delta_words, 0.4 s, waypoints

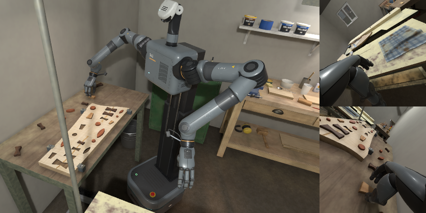R -463 840 1410, 0 100 0, -36 0 -93, 39, tips 17 19 124, 26 74 125, 6 75 125, -13 40 67. L 174 741 595, 0 100 0, -4 0 100, 96, tips 17 13 122, 29 -106 123, 6 -107 125, -18 -107 121. Base. Camera 1725, 6 54 84, 99 -11 0

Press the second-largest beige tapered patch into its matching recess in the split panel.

R down 2 tipaway 0 close 1t500500500i500500500m500500500r500500500 L right 0 B500500500
